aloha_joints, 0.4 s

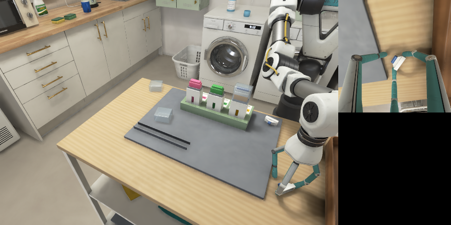R joints 59 -13 -33 55 21 -108 -17, 686 39 14, 0 0 -100, 60 80 0, 53, tips 0 -32 200, 29 16 199, -30 16 200. Torso joints 357. Base. Camera 1164 -42 601, -63 -44 -64, -56 83 -3
[1.023, -0.221, -0.577, 0.954, 0.375, -1.887, -0.292, 0.31, 0.000, -0.032, 0.200, 0.029, 0.016, 0.199, -0.030, 0.016, 0.200, 0.357, 0.000, 0.000, 0.000]

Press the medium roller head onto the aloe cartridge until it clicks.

[1.043, -0.233, -0.584, 0.903, 0.382, -1.859, -0.294, 0.22, 0.000, -0.029, 0.200, 0.026, 0.016, 0.199, -0.025, 0.016, 0.199, 0.357, 0.000, 0.000, 0.000]
